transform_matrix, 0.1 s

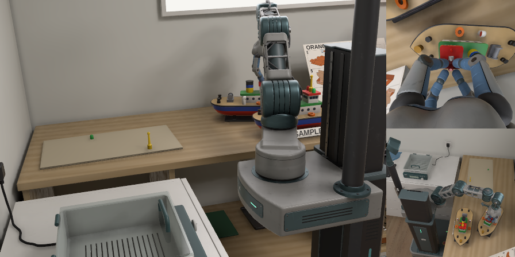R -157 -607 168, 0 0 -100, 43 -90 0, 19, tips 0 -19 157, 20 0 157, 0 19 157, -19 0 157. Base. Camera 548 1013 557, -22 -92 -32, -97 25 -4
matrix: 0.904 0.427 0.000 -0.157 0.427 -0.904 0.000 -0.607 0.000 0.000 -1.000 0.168; gripper: 0.019; thumb: 0.000 -0.019 0.157; index: 0.020 0.000 0.157; middle: 0.000 0.019 0.157; ring: -0.019 0.000 0.157
base: 0.000 0.000 0.000

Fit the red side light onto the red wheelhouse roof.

matrix: 0.902 0.431 0.001 -0.156 0.431 -0.902 -0.004 -0.607 -0.001 0.005 -1.000 0.177; thumb: 0.000 -0.020 0.157; index: 0.021 0.000 0.157; ring: -0.020 0.000 0.157
